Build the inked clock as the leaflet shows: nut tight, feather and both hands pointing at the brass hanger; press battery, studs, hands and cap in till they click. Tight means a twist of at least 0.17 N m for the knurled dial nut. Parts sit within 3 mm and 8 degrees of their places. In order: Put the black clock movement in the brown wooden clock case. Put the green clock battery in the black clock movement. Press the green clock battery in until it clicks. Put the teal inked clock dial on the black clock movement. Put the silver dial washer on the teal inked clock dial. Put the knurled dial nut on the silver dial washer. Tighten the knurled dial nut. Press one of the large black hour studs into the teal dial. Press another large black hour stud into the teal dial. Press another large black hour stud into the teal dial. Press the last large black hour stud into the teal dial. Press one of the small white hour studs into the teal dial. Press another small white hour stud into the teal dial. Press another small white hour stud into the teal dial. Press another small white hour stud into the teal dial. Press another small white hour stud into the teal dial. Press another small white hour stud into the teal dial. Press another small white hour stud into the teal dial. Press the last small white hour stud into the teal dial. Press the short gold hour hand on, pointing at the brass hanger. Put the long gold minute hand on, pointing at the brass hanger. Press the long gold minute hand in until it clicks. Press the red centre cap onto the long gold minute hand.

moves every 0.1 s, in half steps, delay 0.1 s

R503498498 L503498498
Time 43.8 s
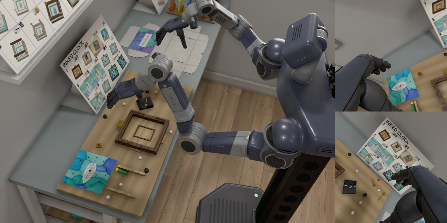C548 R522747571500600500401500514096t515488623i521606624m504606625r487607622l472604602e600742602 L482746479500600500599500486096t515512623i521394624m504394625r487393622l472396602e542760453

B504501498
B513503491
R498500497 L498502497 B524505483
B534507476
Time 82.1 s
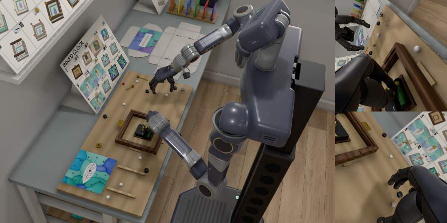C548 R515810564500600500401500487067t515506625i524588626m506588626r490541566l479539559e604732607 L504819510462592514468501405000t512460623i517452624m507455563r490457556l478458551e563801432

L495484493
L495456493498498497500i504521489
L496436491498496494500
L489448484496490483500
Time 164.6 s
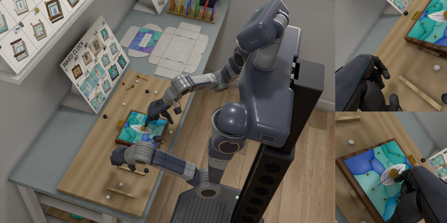C548 R512814514514599502402514489069t515488623i511601625m506544574r490540566l479539560e582792565 L480810456500600500574500432019t517477606i517429607m506457574r490460566l478461560e560801433

R484500480i504503499
R479500490i502506498
R477498502i501509497
R481498511i500507497
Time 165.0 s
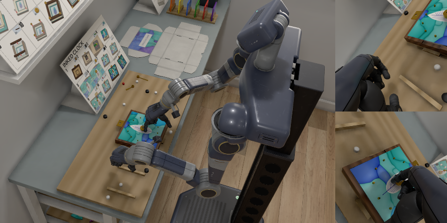C548 R509814509514599502402514487068t515488623i518599625m506544574r490540566l479539560e577791564 L480810455500600500574500432019t517477606i517429607m506457574r490460566l478461560e560801433

R485498520i499505498
R493500525i497503499
R501498526i496498500
R510498525i495494502e517500510
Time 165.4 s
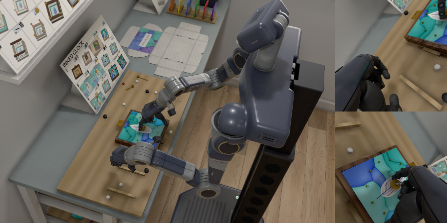C548 R506814512514599502402514486072t515488623i520607623m506544574r490540566l479539560e576790565 L480810455500600500574500432019t517477606i517429607m506457574r490460566l478461560e560801433

R519500521i497490503
R528500512i496486504
R530500498i498485504
R528500488i500485504
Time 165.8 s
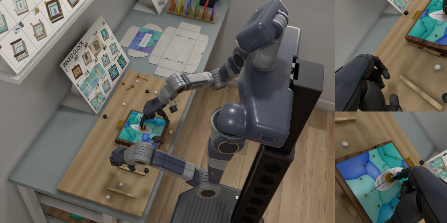C548 R508814516514599502402514487072t515488623i514606623m506544574r490540566l479539560e581791567 L480810455500600500574500432019t517477606i517429607m506457574r490460566l478461560e560801433

R521500481i501496501
R510500479i501508498
R501500477i501512497
R492500478
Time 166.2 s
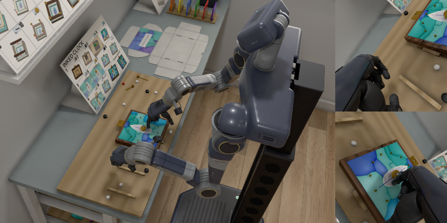C548 R512814512514599502402514487067t515488623i514596626m506544574r490540566l479539560e582792565 L480810455500600500574500432019t517477606i517429607m506457574r490460566l478461560e560801433

R484498484i501508498
R477498492i501509497
R474498501i501511496
R476500512i499511496
